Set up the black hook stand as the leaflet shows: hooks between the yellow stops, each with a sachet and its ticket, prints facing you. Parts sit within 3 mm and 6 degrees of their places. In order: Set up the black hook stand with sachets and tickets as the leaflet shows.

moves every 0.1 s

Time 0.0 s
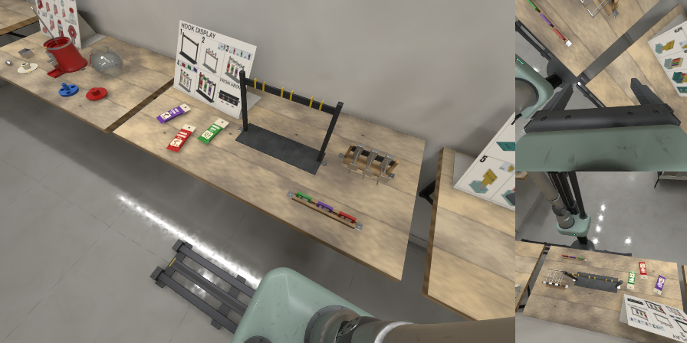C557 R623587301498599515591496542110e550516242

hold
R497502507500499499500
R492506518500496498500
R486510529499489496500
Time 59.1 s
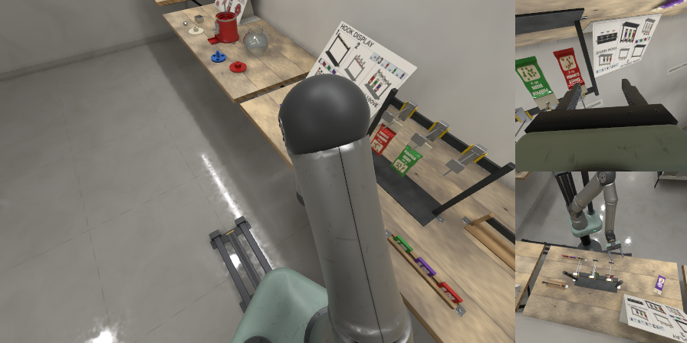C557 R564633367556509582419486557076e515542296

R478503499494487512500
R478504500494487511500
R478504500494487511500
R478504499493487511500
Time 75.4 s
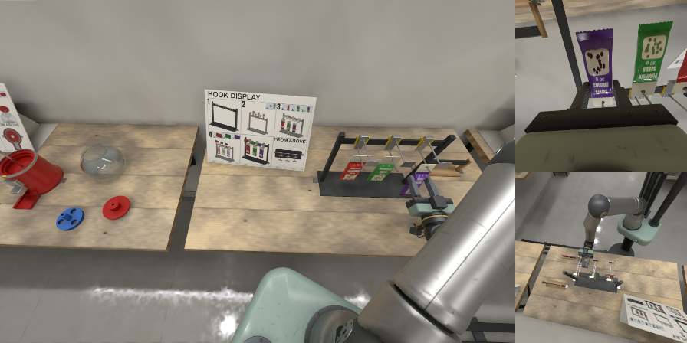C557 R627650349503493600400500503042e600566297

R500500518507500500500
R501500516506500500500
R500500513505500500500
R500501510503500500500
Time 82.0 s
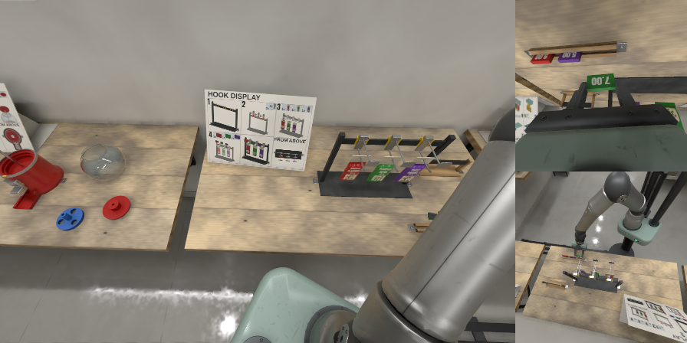C557 R645668321516584551401513510051e582547294

R493467505500507484500
R489465505498507484500
R484461506496507486500
R480458507495506489500
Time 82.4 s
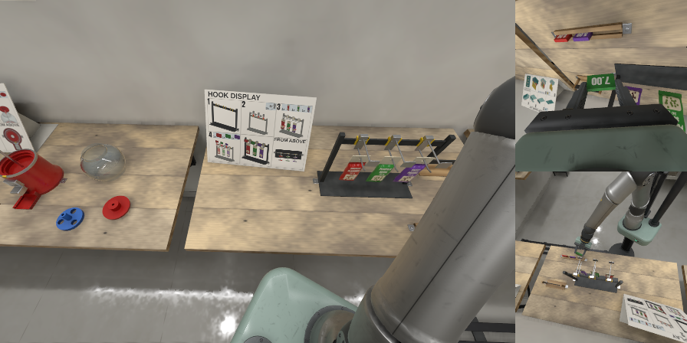C557 R639650324542579545409537520051e563534287

R477459508494505494500
R476465508494504499500
R482478506496502502500
R491488504499501502500
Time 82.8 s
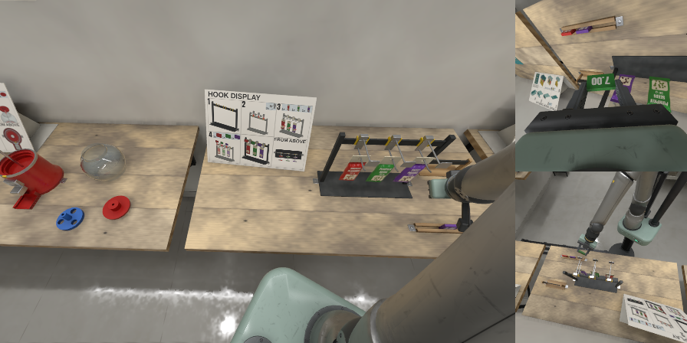C557 R630637327546581537411540522051e556522268

R496491503e516494472
R495492503500500501500e515496476
R495491502500500502500e510497481
R493493503500499503500
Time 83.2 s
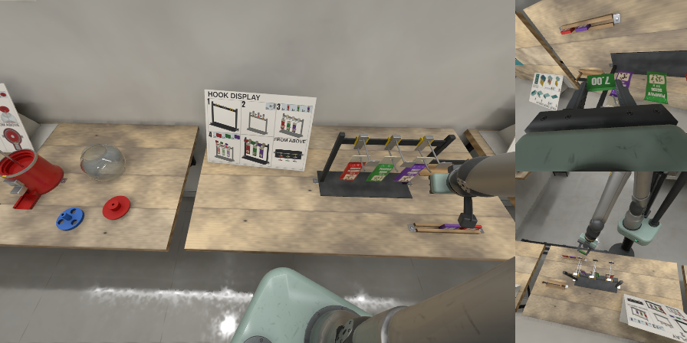C557 R628633327544582537410538522051e561520258

R494494503500499502500
R494494503500500502500
R493494503499500503500
R495494502
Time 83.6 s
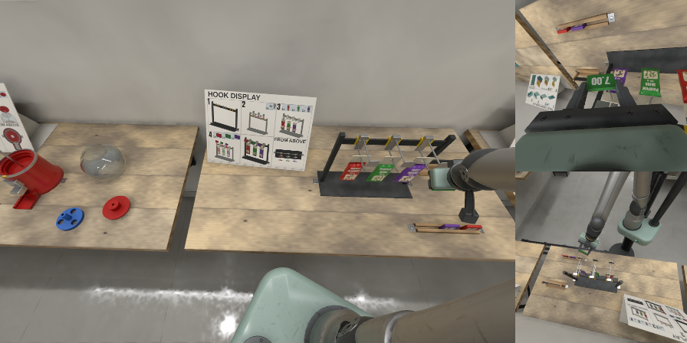C557 R626630328541583537409536521051e562520253

R495494502500499502500
R491491504500499504500
R485485506501498508500
R479481509502497511500
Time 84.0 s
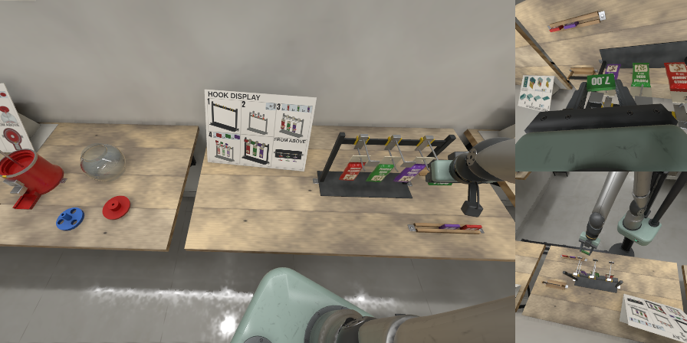C557 R620625331533586538406527520051e561519249

R476480511504496513500
R475480513505494514500
R475481515506492514500
R474483517506491512500
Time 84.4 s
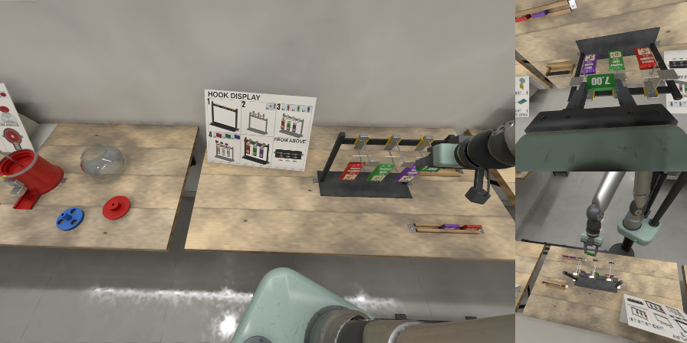C557 R609616336511588547401506511051e560518244

R477489517505492508500
R482497517503494505500
R489501512501496503500
hold
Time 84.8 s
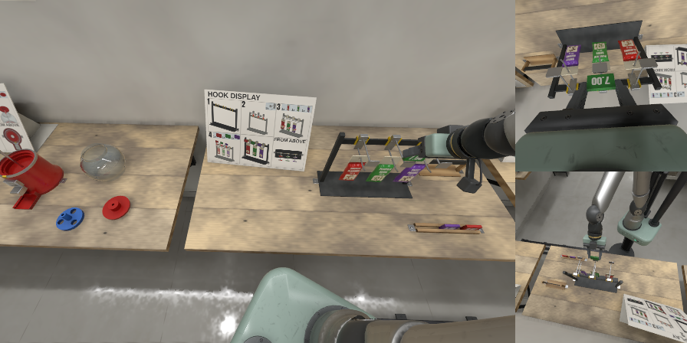C557 R602614342501586550400499503051e562518244

hold
R500500500
hold
R501502500
R501503501
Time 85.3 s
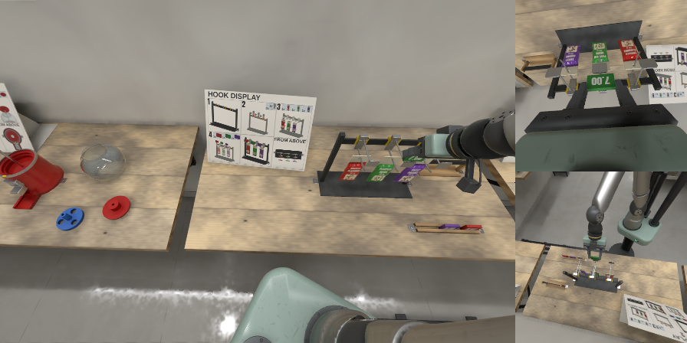C557 R602615342501586550400499503051e563519244

R501504501499499500500
R500505500
R500504499
R500502497
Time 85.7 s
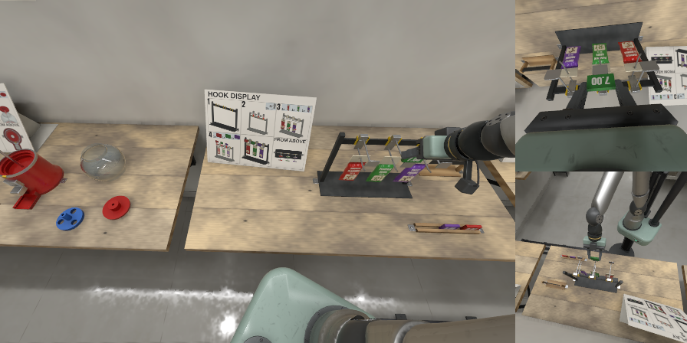C557 R602616342501587550400499503051e565519245

R500503497
R500505498
R500506499
R500505501
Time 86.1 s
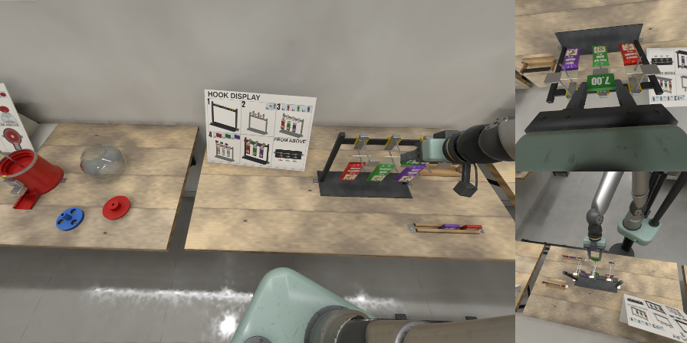C557 R602618342501587550400499502051e566519245

R500505501
R500505502
R500505501
R500504501
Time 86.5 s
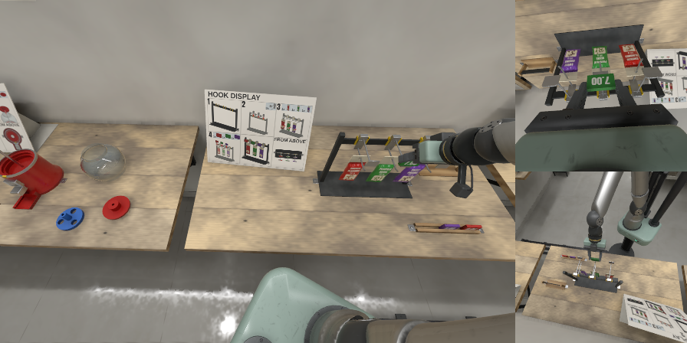C557 R602620342501587549400499502051e568520245

R500503501
hold
hold
R500501501500500500515
hold
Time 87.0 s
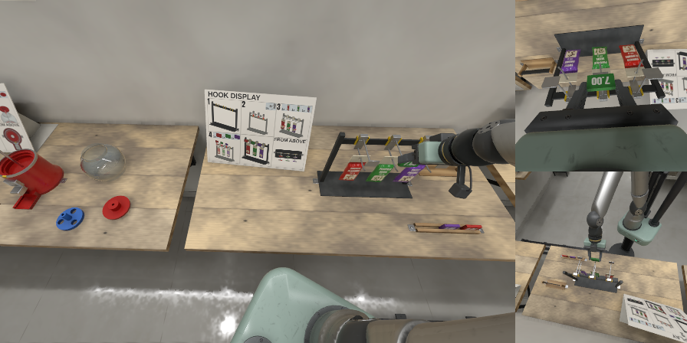C557 R602621342501587549400499503063e568520246

hold
hold
hold
hold
R502493492
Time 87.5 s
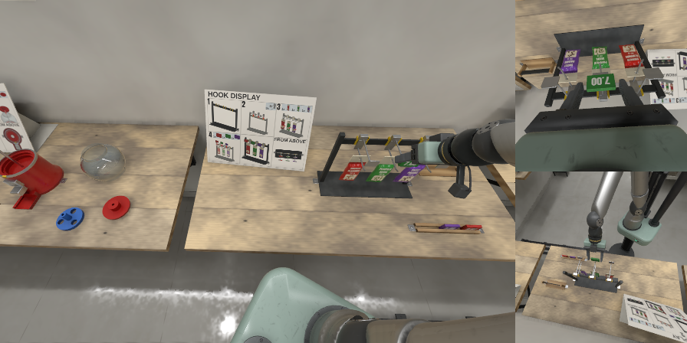C557 R602621342501587549400499502066e568520246

R505488483
R513494477
R523504475
R532514474
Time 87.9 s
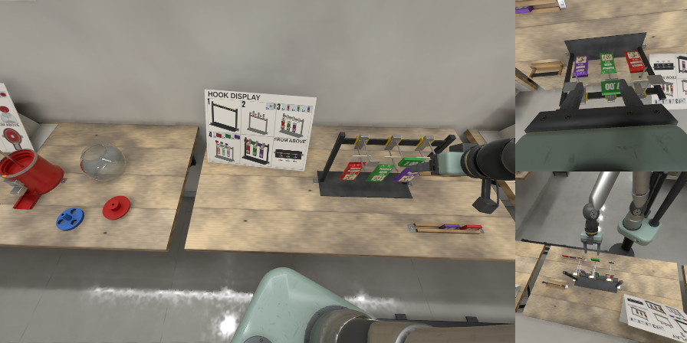C557 R610620332501587550400499502066e565519241

R537520475
R539525478
R538528480
R537531483
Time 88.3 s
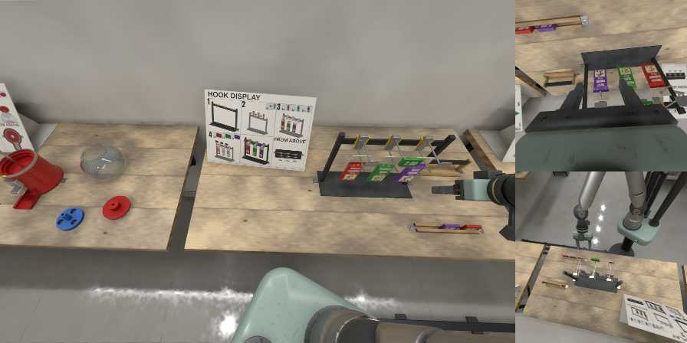C557 R627631322500587550400499502066e581524237

R538532486
R536534488
R535535490
R535536492
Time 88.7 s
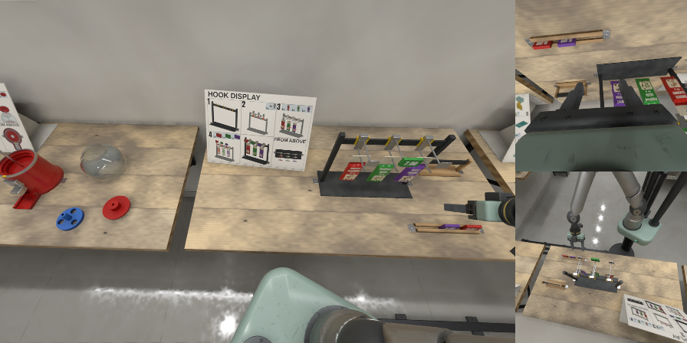C557 R644647317500587550400499502066e599535235

R534537495
R533539497
R531540498
R529540500
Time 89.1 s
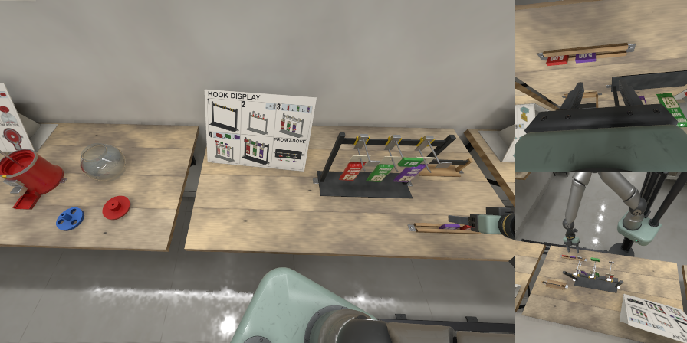C557 R658665316500587549400499502066e614550236

R525538502
R518531503500500499500
R511521502
R505510502
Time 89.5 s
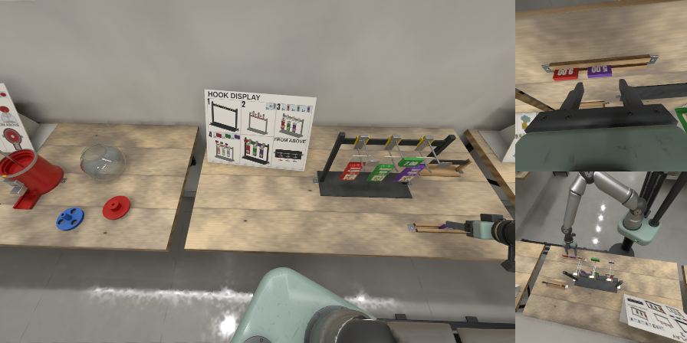C557 R665677317501587549400499502066e623562238

hold
hold
hold
R500509502
R500519504
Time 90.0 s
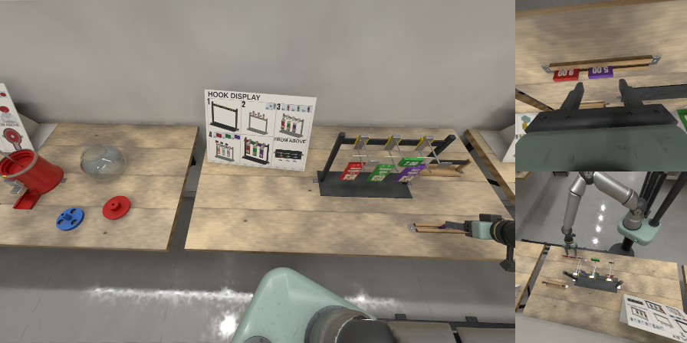C557 R665679318501587549400500502066e624564239

R500521504499501500500
R500516503
R500509503
hold
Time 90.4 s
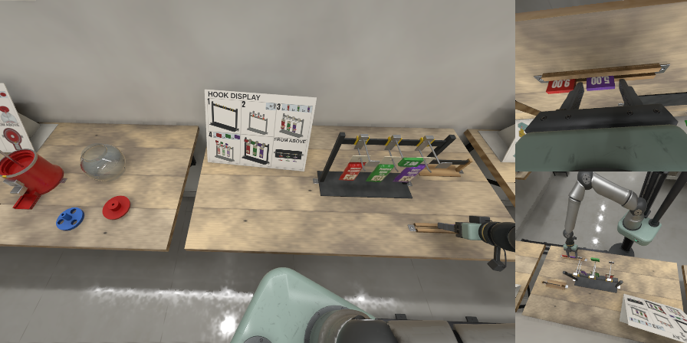C557 R665686319501587549400500503066e627568242

hold
R499500499500500500474
hold
R500500500
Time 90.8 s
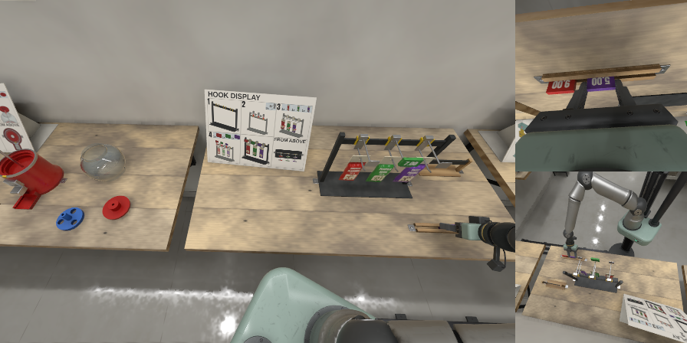C557 R665686319501587549400500503051e627568242

hold
hold
hold
R499488500
R498475501
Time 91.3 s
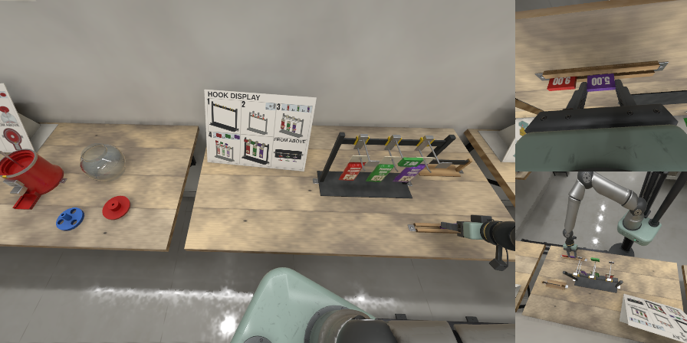C557 R665682319502587549400500503051e626567241

R492465504501499499500
R485459507
R481456508501500501500
R478456510501500502500
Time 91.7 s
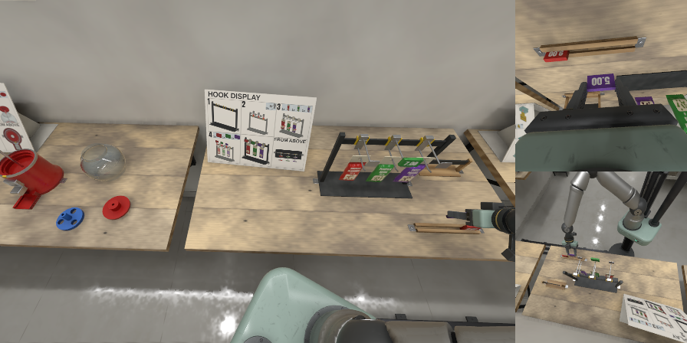C557 R659666322502587550400500503051e618554240

R477456510500501502500
R477456511500501502500
R477457511500501502500
R477457511500501501500
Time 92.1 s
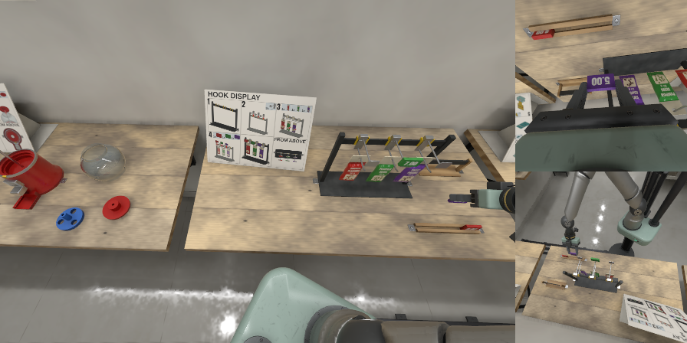C557 R648644327501587550400498505051e604540241

R476457512500501500500
R476458513500501500500
R476458514500501499500
R476460515
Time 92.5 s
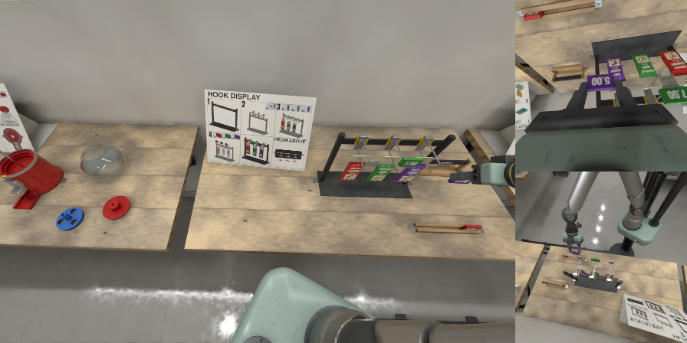C557 R637625333503587550400499506051e589528243

R477465515500500499500
R480471516501499498500
R483482517502498499500
R487492515502497501500
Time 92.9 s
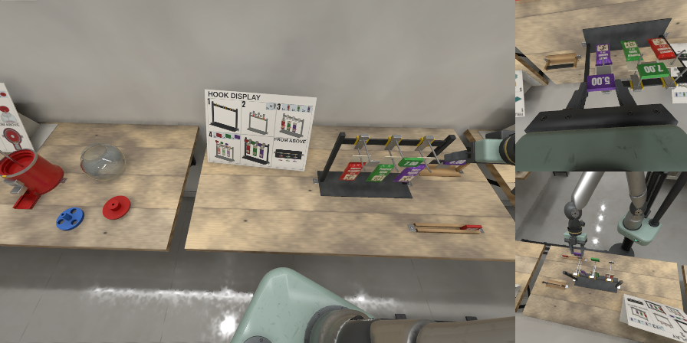C557 R628614340503586551400501505051e578523245

R494498509
hold
hold
R501500500
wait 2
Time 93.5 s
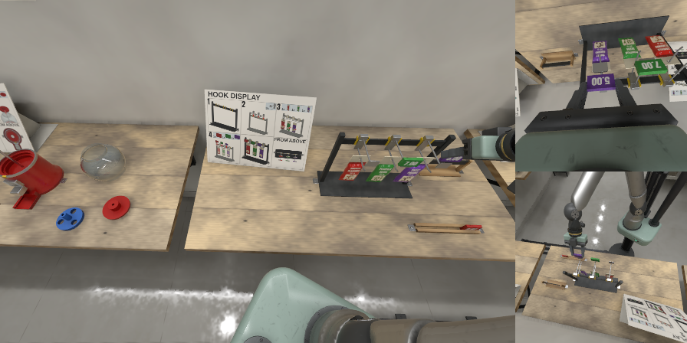C557 R627614341502585552400500503051e579524245

R500501500
R500503500499500500500
R500505501
R500505501
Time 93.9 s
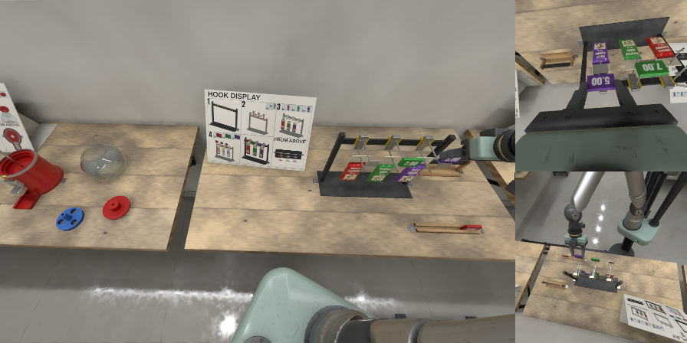C557 R627616342502586551400500503051e579524246

R500504499
R500503497
R500503497
R500504498
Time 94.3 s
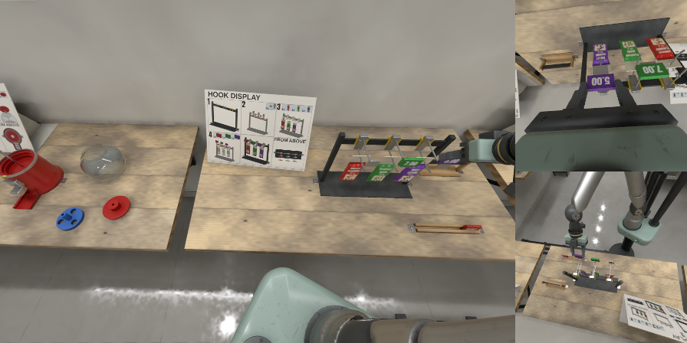C557 R627616341502586552400500503051e580524245

R500506499
R500508500
R500509501
R500500500
